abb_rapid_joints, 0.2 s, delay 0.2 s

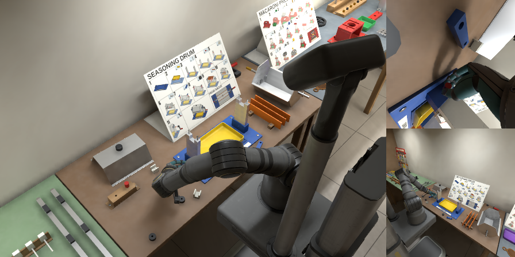R joints -76 50 -33 108 -41 55 44, 397 112 32, -10 -93 -36, 94 3 -34, 8, tips 13 29 104, 20 50 106, 5 51 105. Torso joints 519. Base. Camera -234 685 1116, 50 -48 -72, -70 -71 -1
MoveAbsJ [-75.9,50.1,-33.1,108.3,-41.1,54.7,44.2], vmax, fine, tool0;
g_MoveTo 8.4;
Set_thumb [13.0,29.0,104.3];
Set_index [19.7,49.5,105.9];
Set_middle [4.8,50.5,104.9];
Set_torso [518.8];
Set_base [0.0,0.0,0.0];

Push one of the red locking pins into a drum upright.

MoveAbsJ [-76.0,49.4,-34.1,110.8,-42.2,52.9,44.9], vmax, fine, tool0;
g_MoveTo 0.0;
Set_thumb [14.2,42.2,99.8];
Set_index [18.3,41.7,103.4];
Set_middle [4.7,43.9,101.9];
Set_base [0.0,-0.1,0.0];
